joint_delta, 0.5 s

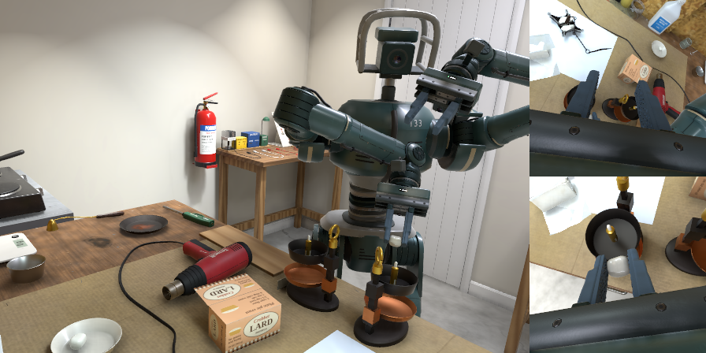R joints 107 9 -107 123 -118 98 129, 412 -33 1071, 67 -21 -71, -27 -96 2, 25. L joints 122 34 -83 113 -91 61 65, 439 -19 1322, 56 -56 -61, -53 -81 25, 45. Torso joints 464. Base. Camera 1201 -262 1394, -97 -7 -25, -8 100 5

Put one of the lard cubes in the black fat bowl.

R501525493465485468448499
